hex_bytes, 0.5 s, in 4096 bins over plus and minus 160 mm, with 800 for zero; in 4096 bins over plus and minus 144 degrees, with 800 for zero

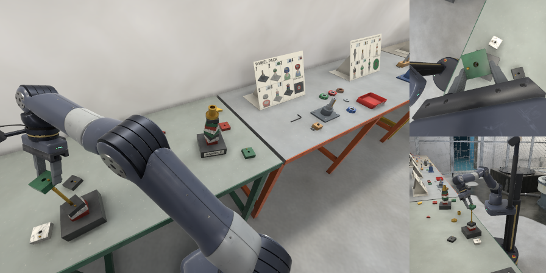R -452 449 287, -15 88 -45, -93 3 37, 54. Base. Camera 705, 0 70 71, 100 0 0

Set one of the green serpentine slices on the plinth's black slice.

74880694880080080099D800800800
